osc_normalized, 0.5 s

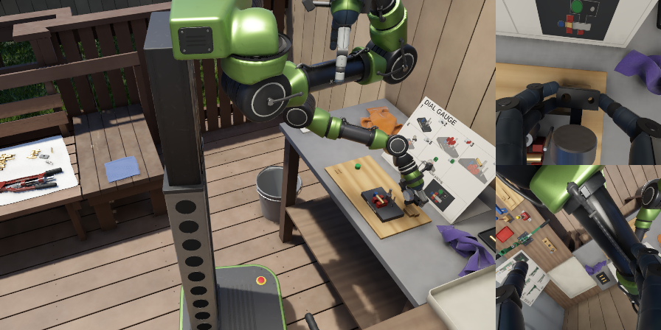R 264 -214 1601, 2 0 -100, 23 97 1, 126, tips 0 -75 146, 12 74 147, -12 74 147. L 685 -16 933, 36 3 -93, 27 -96 7, 46, tips 0 31 145, 12 -32 146, -12 -32 146. Base. Camera 5 -1002 2017, 6 75 -66, 100 -9 -1

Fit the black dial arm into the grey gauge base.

[-0.003, 0.005, 0.001, 0.000, 0.000, 0.000, -1.00, 0.000, 0.000, 0.000, 0.000, 0.000, 0.000, 0.000, 0.000, 0.000, -0.392, 0.167, 0.182, 0.112, 0.087, -0.010, 0.51, 0.000, 0.000, 0.000, 0.000, 0.000, 0.000, 0.000, 0.000, 0.000, 0.000, 0.000, 0.000]
